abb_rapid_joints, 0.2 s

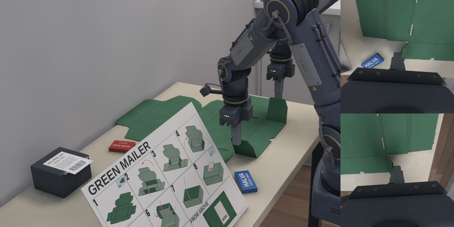R joints -3 27 6 110 -26 49 21, 424 -173 71, 0 5 -100, 10 -99 -5, 0. L joints -22 25 -12 116 -18 44 29, 394 148 72, 1 -5 -100, 10 -99 5, 0. Torso joints 456. Base. Camera -305 1340 832, 55 -71 -44, -81 -59 -6
T_ROB_R: MoveAbsJ [-2.7,26.6,5.7,110.1,-26.4,48.8,20.5], vmax, fine, tool0;
T_ROB_R: g_MoveTo 0.0;
T_ROB_L: MoveAbsJ [-21.5,24.7,-11.7,116.1,-17.6,44.0,29.4], vmax, fine, tool0;
T_ROB_L: g_MoveTo 0.0;
Set_torso [456.4];
Set_base [0.0,0.0,0.0];

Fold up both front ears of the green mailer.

T_ROB_R: MoveAbsJ [1.3,26.7,9.9,110.2,-18.4,46.8,15.1], vmax, fine, tool0;
T_ROB_R: g_MoveTo 0.5;
T_ROB_L: MoveAbsJ [-16.9,24.4,-6.9,116.1,-9.6,40.7,23.3], vmax, fine, tool0;
Set_base [0.1,0.0,0.0];
